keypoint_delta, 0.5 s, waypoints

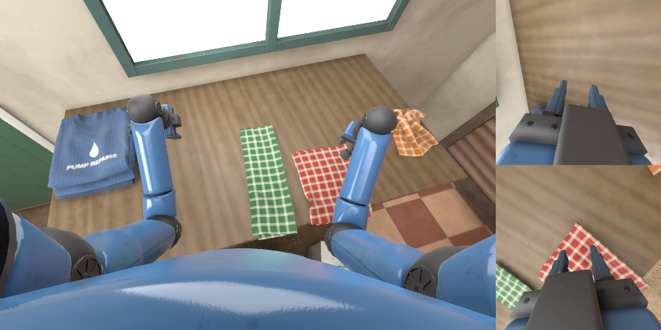R 362 643 429, 13 94 31, 85 6 -53, 43. L -254 614 472, 2 91 42, 14 41 -90, 44. Base. Camera 1549, 0 88 47, 100 0 0

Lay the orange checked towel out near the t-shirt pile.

R627499534528508486478510441 L500501500 B500500500
